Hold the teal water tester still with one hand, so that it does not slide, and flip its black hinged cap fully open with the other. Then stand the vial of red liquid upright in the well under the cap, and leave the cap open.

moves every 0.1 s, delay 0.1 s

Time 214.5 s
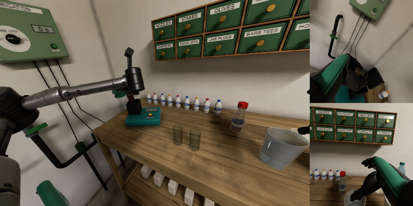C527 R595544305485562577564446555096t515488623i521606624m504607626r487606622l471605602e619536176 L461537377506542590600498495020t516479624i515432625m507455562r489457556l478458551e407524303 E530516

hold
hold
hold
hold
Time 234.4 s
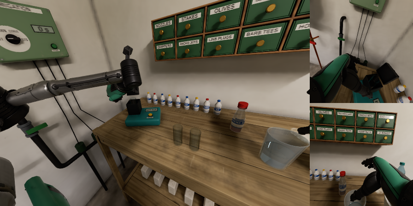C527 R595544305485562577564446555096t515488623i521606624m504607626r487606622l471605602e619536176 L460541366504562578600498496071t515512623i515395624m507456574r490460566l478461559e406520300 E530516

hold
hold
hold
hold
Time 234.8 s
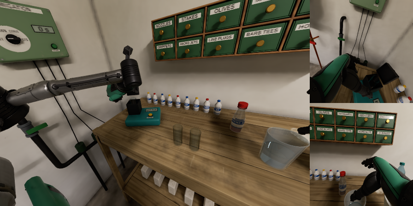C526 R595544305485562577564446555096t515488623i521606624m504607626r487606622l471605602e619536176 L460541366504562578600498496071t515512623i515395624m507456574r490460566l478461559e406520300 E530516

hold
hold
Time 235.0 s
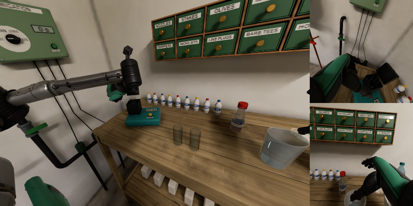C527 R595544305485562577564446555096t515488623i521606624m504607626r487606622l471605602e619536176 L460541366504562578600498496071t515512623i515395624m507456574r490460566l478461559e406520300 E530516

hold
hold
hold
hold
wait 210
done
